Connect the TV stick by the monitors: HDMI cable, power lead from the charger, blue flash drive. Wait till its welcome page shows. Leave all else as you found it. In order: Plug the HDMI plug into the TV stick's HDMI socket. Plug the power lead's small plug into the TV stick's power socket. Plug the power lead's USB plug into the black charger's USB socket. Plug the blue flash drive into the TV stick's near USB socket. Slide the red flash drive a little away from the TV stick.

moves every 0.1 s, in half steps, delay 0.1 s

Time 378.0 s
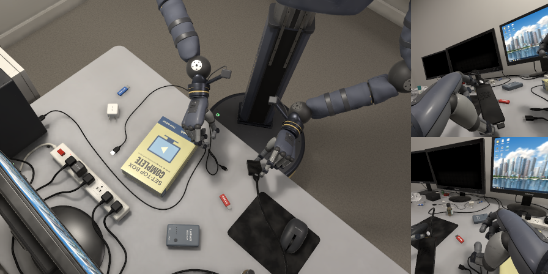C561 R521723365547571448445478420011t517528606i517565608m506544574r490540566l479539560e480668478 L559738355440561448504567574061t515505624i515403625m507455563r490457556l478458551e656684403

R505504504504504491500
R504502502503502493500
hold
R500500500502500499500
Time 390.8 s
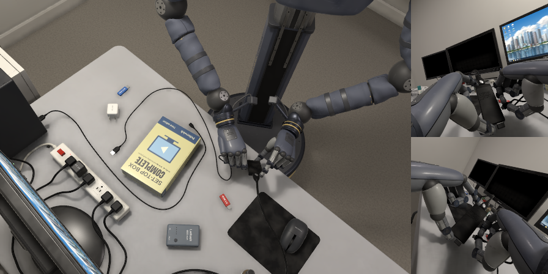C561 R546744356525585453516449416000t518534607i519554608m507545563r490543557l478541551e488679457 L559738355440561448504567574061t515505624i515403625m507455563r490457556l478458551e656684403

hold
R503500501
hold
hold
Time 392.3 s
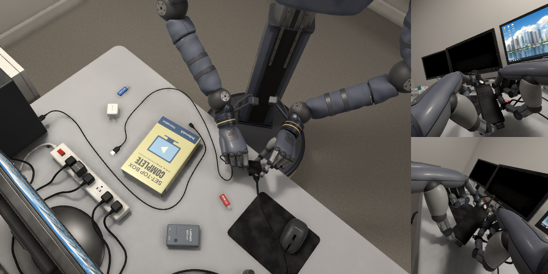C561 R547744356525585453516449416001t517534607i519554608m507545563r490543557l478541551e489680457 L559738355440561448504567574061t514505624i515403625m507455563r490457556l478458551e657684403

hold
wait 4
R501502502
hold
R501502502
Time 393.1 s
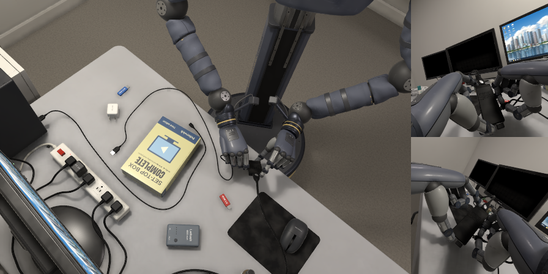C561 R547744356525585453516449416001t517534607i519554608m507545563r490543557l478541551e489680457 L559738355440561448504567574061t514505624i515403625m507455563r490457556l478458551e657684403

hold
R500498500 Lt503467500i502532500
hold
L500498500
hold
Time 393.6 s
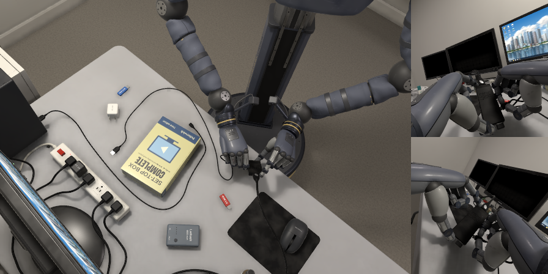C561 R547744357525585453516449416001t517534607i519554608m507545563r490543557l478541551e489680457 L559738355440561448504567574061t514505624i515403625m507455563r490457556l478458551e657684403

hold
R501502502
hold
hold
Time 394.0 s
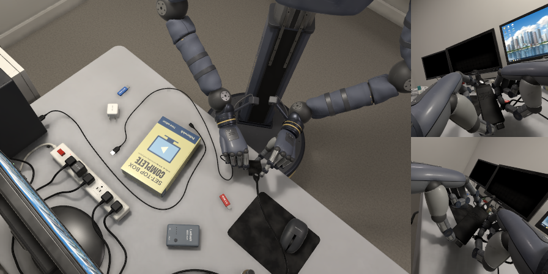C561 R547744357525585453516449416000t517534607i519554608m507545563r490543557l478541551e489680457 L559738355440561448504567574061t515505624i515403625m507455563r490457556l478458551e657684403

R500498500
hold
hold
R502498499
hold
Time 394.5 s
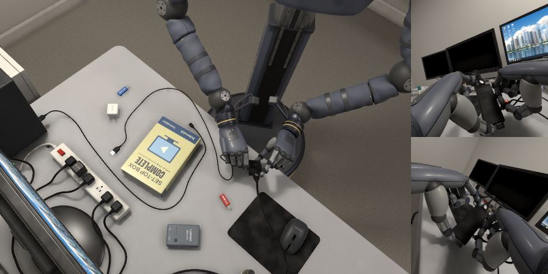C561 R547744357525585453516449416000t517534607i519554608m507545563r490543557l478541551e489680457 L559738355440561448504567574061t515505624i515403625m507455563r490457556l478458551e657684403

hold
Rt501505498
R500500500
Rt501507497i501494497r500500499
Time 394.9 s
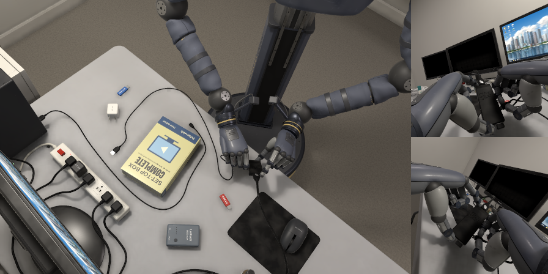C561 R547744356525585453516449416001t517534607i519554608m507545563r490543557l478541551e489680457 L559738355440561448504567574061t515505624i515403625m507455563r490457556l478458551e657684403

Rt501506497m500500499
R498500501i501495497
hold
R499502503m500500501
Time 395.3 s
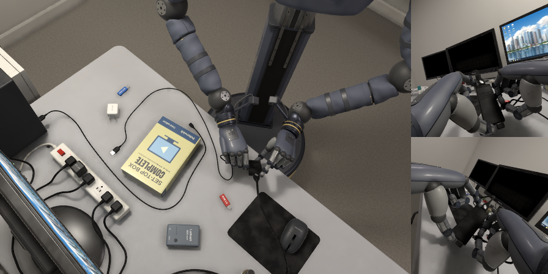C561 R547744357525585453516449416001t517534607i519554608m507545563r490543556l478541551e489680457 L559738355440561448504567574061t515505624i515403625m507455563r490457556l478458551e657684403

hold
R501502502
hold
R500500500
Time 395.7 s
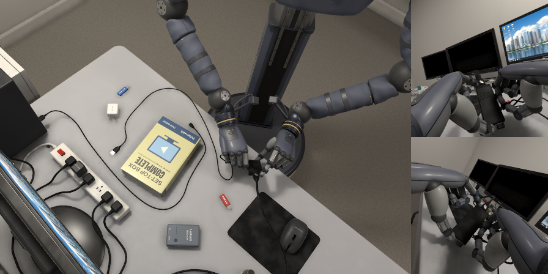C561 R547744357525585453516449416000t518534607i519554608m507545564r490543556l478541551e489680457 L559738355440561448504567574061t515505624i515403625m507455563r490457556l478458551e657684403

R502498499
hold
R500498500
R501500502
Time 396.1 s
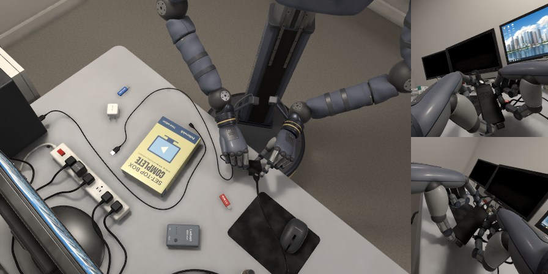C561 R547744357525585453516449416000t518534607i519554608m507545564r490543556l478541551e489680457 L559738355440561448504567574061t515505624i515403625m507455563r490457556l478458551e657684403

R499502503
R499502503
hold
R502498499
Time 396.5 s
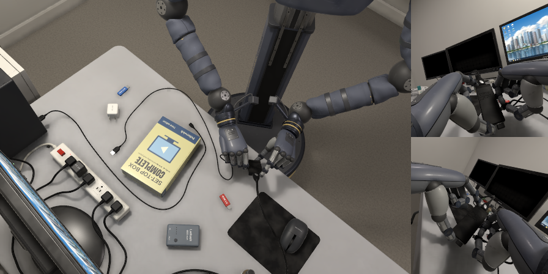C561 R547744357525585453516449416000t518534607i519554608m507545564r490543556l478541551e489680457 L559738355440561448504567574061t515505624i515403625m507455563r490457556l478458551e657684403

R501496497
hold
hold
hold
R502500499498504497500
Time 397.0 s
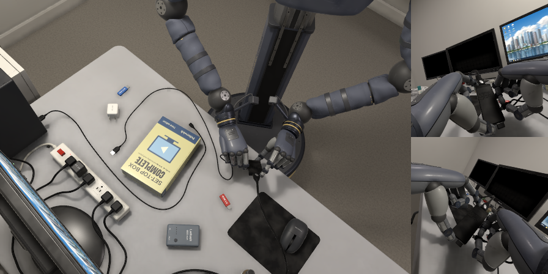C561 R547744357525585453516449416000t517534607i519554608m507545564r490543556l478541551e489679457 L559738355440560448504567574061t515505624i515403625m507455563r490457556l478458551e657684403

R503500501499506494500e506502501
R501500502500504496500
Rt501507497i501494496
R502500499t502508496i502493496m500500499l500501500
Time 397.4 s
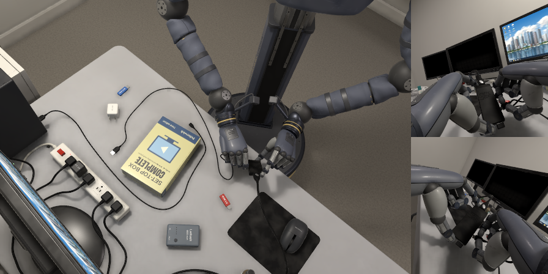C561 R547744357526584452512448416001t517534607i519554608m507545564r490543556l478541551e489680457 L559738355440560448504567574061t515505624i515403625m507455563r490457556l478458551e657684403

Rt501507497
Rt501508496i501493496
Rt502509496i501492495
Rt502510495i501491495
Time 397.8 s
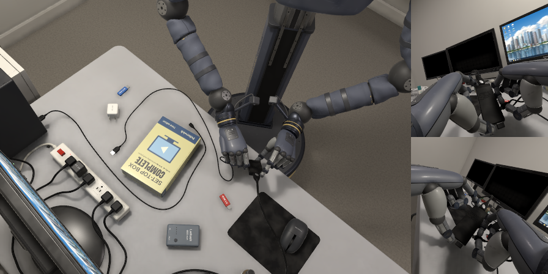C561 R547744357526584452512448416000t517534607i519554608m507545563r490543556l478542551e489680457 L559738355440561448504567574061t515505624i515403625m507455563r490457556l478458551e657684403

Rt502511494i501490494
hold
hold
hold
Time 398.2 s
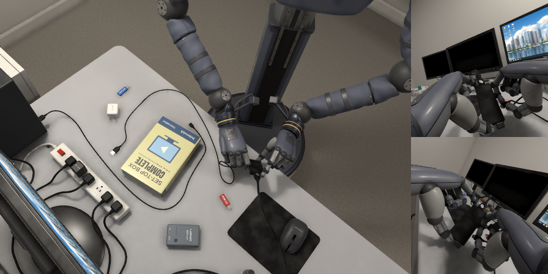C561 R547744356526583452512447416000t518534607i522553608m507545563r490543556l478542551e489680457 L560738355440561448504567574061t514505624i514403625m507455563r490457556l478458551e657684403

hold
R505502504
hold
R505504504
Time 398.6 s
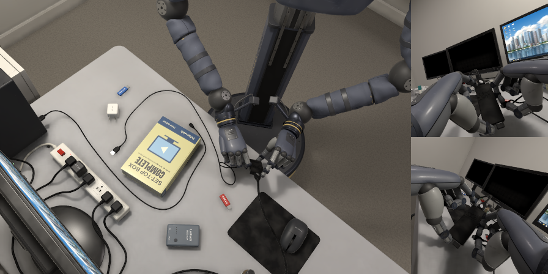C561 R547744356526583452511447416000t518534607i523553608m507545563r490543556l478542551e489680457 L560738355440561448504567574061t514505624i514403625m507455563r490457556l478458551e657684403

R505504504
R505502504t503512494
hold
hold
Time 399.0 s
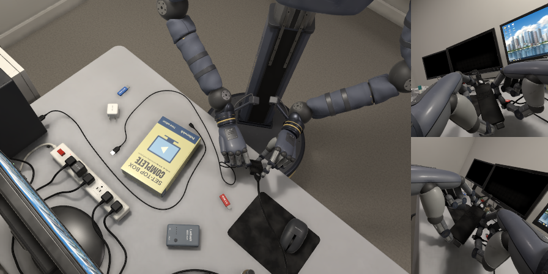C561 R547744357526583452511447416000t518534607i523553608m507545563r490543556l478542551e489680458 L560738355440561448504567574061t514505624i514403625m507455563r490457556l478458551e657684403

hold
R501502502500500500500
R498502501t503510495i498492495
R497500499t503509496i498493496
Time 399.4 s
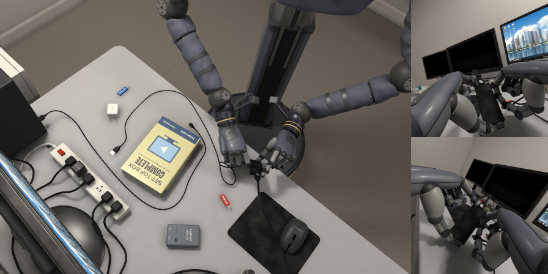C561 R546744357527583451511447416000t518534607i523553608m507545563r490543556l478542551e489680458 L560738355440561448504567574061t514505624i514403625m507455563r490457556l478458551e657684403

R496500500501500502500t502508496i498494496
Rt501505497i499496497 Lt501466501i502531500
Rt499504498i499498498m500499502r500499501l501499501
Rm500499503r500499502l501499502
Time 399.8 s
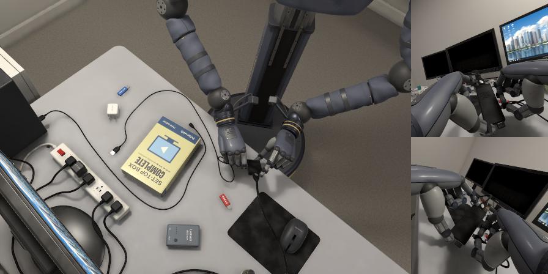C561 R546744357526584452511448415000t519534607i519554608m507545563r490543556l478542551e489679458 L559738355440561448504567574061t515505624i515403625m507455563r490457556l478458551e656684403

Rt500504498m500499504r500499503l501499503
hold
hold
hold
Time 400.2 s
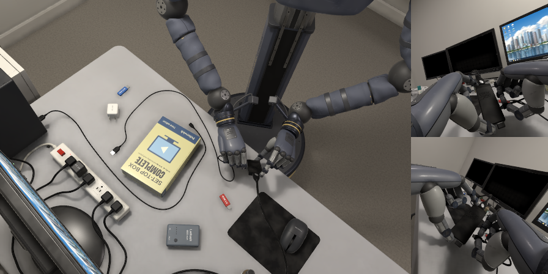C561 R546744357526584452511448415000t518534607i519555608m507544567r490542559l479541554e489679458 L559738355440560448504567574061t515505624i515403625m507455563r490457556l478458551e656684403

R502500499500496504500
R503498501500492507500
R504498500
R503500501501496502500
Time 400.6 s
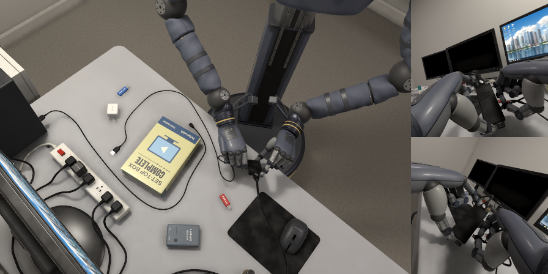C561 R546744357525584453516448416000t518534607i519555608m507544567r490542559l479541554e488679457 L559738355440561448504567574061t515505624i515403625m507455563r490457556l478458551e657684403

R503500501
R502500499500500500500
hold
hold
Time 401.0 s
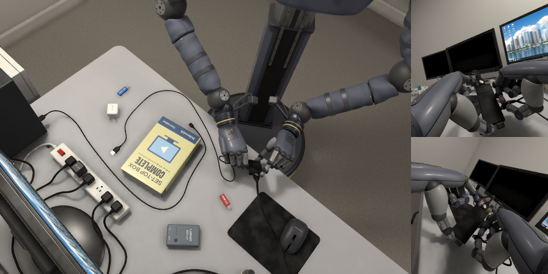C561 R547744357525585453517449416000t518534607i519555608m507544567r490542559l479541554e488679457 L559738355440561448504567574061t515505624i515403625m507455563r490457556l478458551e657684403

hold
R501498502
hold
R503500501
hold
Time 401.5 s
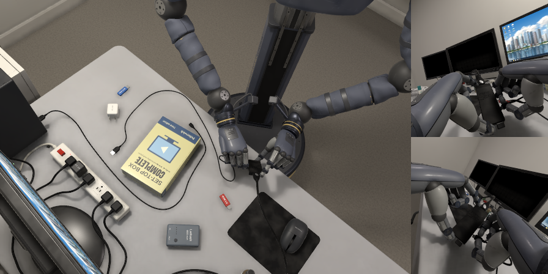C561 R547744357525585453517449416000t518534607i519555608m507544567r490542559l479541554e488679457 L559738355440561448504567574061t515505624i515403625m507455563r490457556l478458551e657684403

hold
hold
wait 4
R503500501
hold
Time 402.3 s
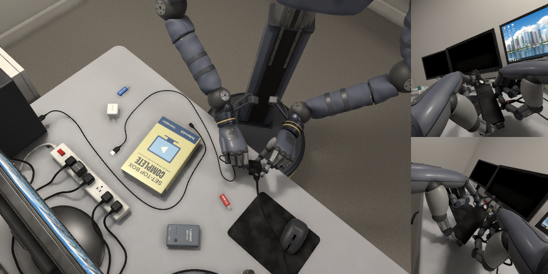C561 R547744357525585453517449416000t518534607i519555608m507544567r490542559l479541554e488679457 L559738355440561448504567574061t514505624i515403625m507455563r490457556l478458551e657684403

hold
Rt500504498i501496498
Rt500505497i501495498
Rt500506497m500501499r500500499l500500499
